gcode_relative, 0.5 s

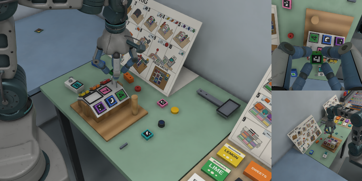R 452 58 180, 0 9 -100, -81 58 5, 36, tips 0 -27 156, 27 0 157, 0 28 157, -28 0 156. Base. Camera 16 -527 747, 49 55 -67, 74 -67 -1

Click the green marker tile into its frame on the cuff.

G91 G1 X11.9 Y-25.9 Z-76.0 A25.6 B4.3 C-7.0 S21.0
